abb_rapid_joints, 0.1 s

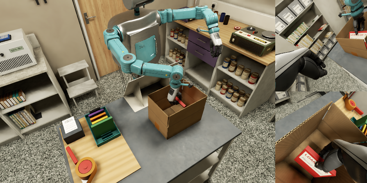R joints 86 19 -88 57 83 -88 137, 589 -143 170, 9 56 -82, -13 -81 -57, 11, tips 15 33 124, 21 59 125, 4 59 125. L joints 98 52 -83 99 76 -62 27, 558 211 332, 8 -4 -100, -91 40 -9, 6, tips 15 -36 124, 21 -57 125, 4 -57 125. Torso joints 408. Base. Camera 1036 -762 972, -59 42 -69, 63 77 -7
T_ROB_R: MoveAbsJ [86.1,19.4,-87.8,57.4,82.7,-87.7,137.5], vmax, fine, tool0;
T_ROB_R: g_MoveTo 10.9;
T_ROB_R: Set_thumb [15.3,33.2,124.4];
T_ROB_R: Set_index [21.0,58.9,125.2];
T_ROB_R: Set_middle [4.4,59.3,125.4];
T_ROB_L: MoveAbsJ [97.8,51.8,-83.0,99.4,76.4,-61.7,27.5], vmax, fine, tool0;
T_ROB_L: g_MoveTo 6.1;
T_ROB_L: Set_thumb [15.3,-36.2,124.4];
T_ROB_L: Set_index [21.1,-57.2,125.4];
T_ROB_L: Set_middle [4.3,-57.4,125.5];
Set_torso [407.8];
Set_base [0.0,0.0,0.0];

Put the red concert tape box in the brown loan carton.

T_ROB_R: MoveAbsJ [82.1,18.3,-88.2,54.8,80.5,-83.7,136.4], vmax, fine, tool0;
T_ROB_R: g_MoveTo 0.0;
T_ROB_R: Set_thumb [17.0,48.8,118.9];
T_ROB_R: Set_index [20.3,48.3,121.4];
T_ROB_R: Set_middle [4.6,52.7,122.7];
T_ROB_L: Set_thumb [15.4,-36.3,124.7];
T_ROB_L: Set_index [20.7,-57.3,125.5];
T_ROB_L: Set_middle [4.3,-57.4,125.6];
Set_base [0.0,-0.1,0.0];
